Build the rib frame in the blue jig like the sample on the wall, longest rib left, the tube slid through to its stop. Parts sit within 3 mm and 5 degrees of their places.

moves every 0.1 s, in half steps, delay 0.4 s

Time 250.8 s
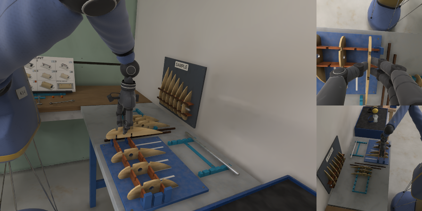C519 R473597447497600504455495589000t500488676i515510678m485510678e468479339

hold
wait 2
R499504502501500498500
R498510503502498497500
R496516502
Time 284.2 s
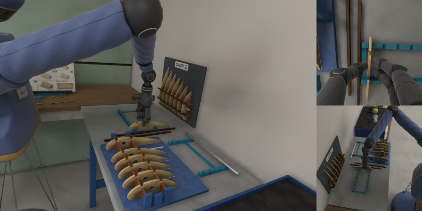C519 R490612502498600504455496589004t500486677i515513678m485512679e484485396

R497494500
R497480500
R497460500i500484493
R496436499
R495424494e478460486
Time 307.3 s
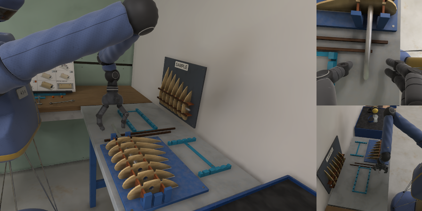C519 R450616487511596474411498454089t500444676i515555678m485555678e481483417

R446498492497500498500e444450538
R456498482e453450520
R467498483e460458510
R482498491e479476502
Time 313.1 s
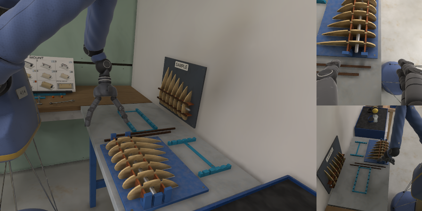C519 R450598461519590462411499454152t500408677i515590678m485590678e458451412

R520500517507524500500t500507500i500489500m500489500
R525500521507526500500t500506500i500488500m500488500
R527498525507530500500t500507500i500488500m500488500e519518481
R528498526508532499500t500507500i500488500m500488500e520518480
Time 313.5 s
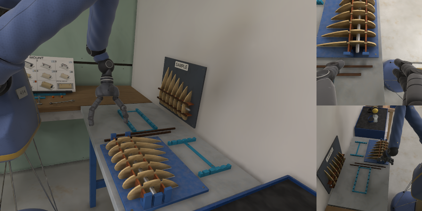C519 R452598462516591462408500460135t500420677i515578678m485578678e459452411

R528498526510534497500t500508500i500488500m500488500e521520475
R528498526511534498500t500508500i500488500m500488500e522524474
R528498526511534498500t500509499i500488497m500488497
R528498526510532497500t500509500i500488492m500488492
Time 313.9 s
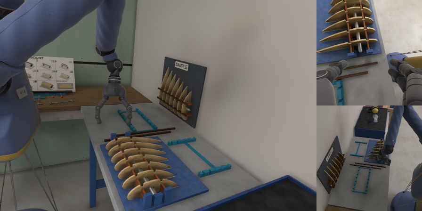C519 R457599466508593464402500479113t500428677i515564678m485564678e463455407

R528498526510532497500t500510500i500488487m500488487
R528498526510532497500t500510500i500488485m500488485
R528498523509532494500t500510498i500489489m500489489
R528500523509534494500t500511491i500490495m500489495
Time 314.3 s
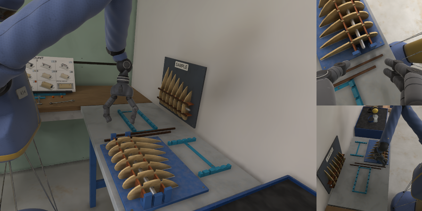C519 R463599472501595470400502504089t500438677i515549678m485549678e467460402

R528500526509534494500t500512485i500491498m500490498e515518486
R528498526508534493500t500512485i500488500m500488500
R527498525508532493500t500511490i500490500m500495500
R527498525508532493500t500508495i500495500m500495500
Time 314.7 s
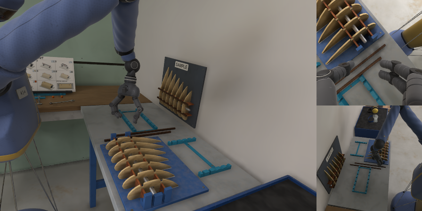C519 R469599477497597477404503527061t500450676i515533662m485533662e471464398

R527500525508534493500t500507499i500496500m500496500
R528498526507534490500t500505500i500498500
R528498526507532490500t500505500
R525498526506532492500t500507500
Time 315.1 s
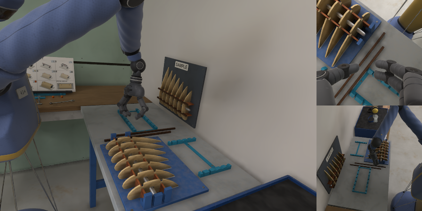C519 R476599482496598483413505550033t500465660i515521660m485522660e473467396

R525498523505530494500t500506500e506512505
R522500521503528492500t500506500
R519500519503524492500t500501499i500499499m500499499
R515504516503522492500t500502498i500497499m500497499
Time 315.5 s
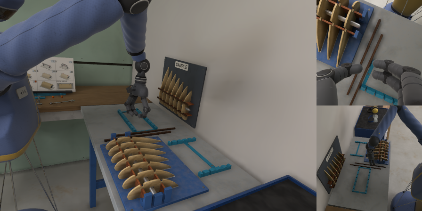C519 R482599487498599489428506569023t500473659i515518660m485518660e476471395

R515512513502518494500t500502500i500501500m500500499
R512522511502514494500i500501500m500501500
R507530508501508496500
R503534502501504498500
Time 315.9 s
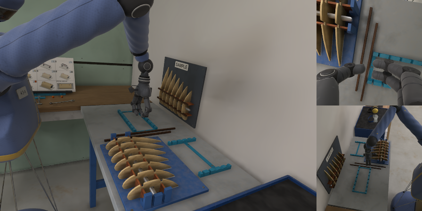C519 R487600492500600492444507583016t500479659i515517660m485518660e477473397

R500538500
R500540497e514524505
R498538499
R498532499
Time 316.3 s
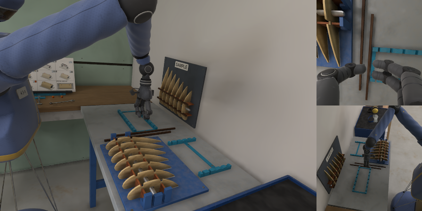C519 R490604494503600492454508588014t500481659i515517660m485517660e479477398

R497528498
R498522499
R499514502
R497508500
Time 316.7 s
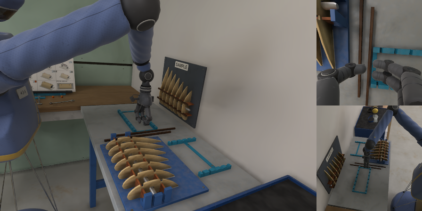C519 R491613493503600493454508589014t500481659i515518660m485518660e482481399

R497502500
hold
hold
hold
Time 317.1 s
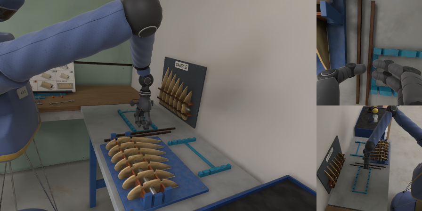C519 R491618493503600493454508588014t500481659i515518660m485518660e484485400

hold
R499506502
R499512502498502499500
R497518500
R496518502
R497516500
R499510502
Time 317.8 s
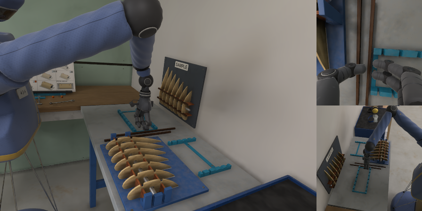C519 R491619493503600493454508588014t500481659i515518660m485518660e484486400

hold
R497500500
R497498500
hold
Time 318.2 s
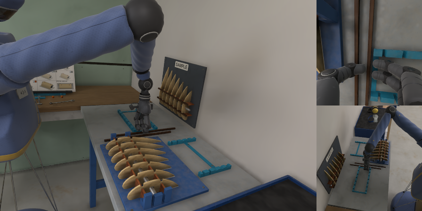C519 R491623493503600492455508589014t500481659i515518660m485518660e485488401

Rt500504500i500496500m500496500
Rt500505500
Ri500495500m500496500
Rt500504500i500495500m500496500
Rt500503500i500495500m500496500
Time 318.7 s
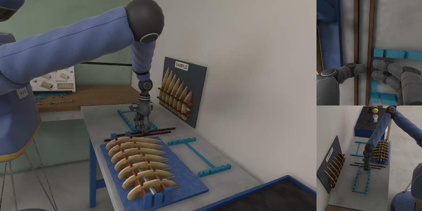C519 R491624493503600492455508589014t500481659i515518660m485518660e486489401

Rt500504500i500495500m500496500
Rt500500499i500499500m500501500
Rt500503497i500497498m500498498
Rt500507495i500494496m500495497
